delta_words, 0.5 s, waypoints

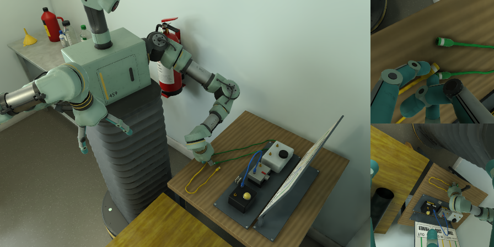R -280 613 627, 8 96 26, 61 -25 75, 142, tips 0 -82 147, 71 41 147, -71 41 147. L 63 1057 863, 25 91 33, 53 -42 74, 19, tips 0 -29 102, 10 -6 148, -11 -6 147. Base. Camera 1890, -3 69 72, 100 4 0

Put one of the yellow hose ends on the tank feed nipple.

R right 0 L right 34 up 47 near 3 tipnear 21 ccw 16 tipright 4 close 9t500500500i484505494m509501496 B500500500
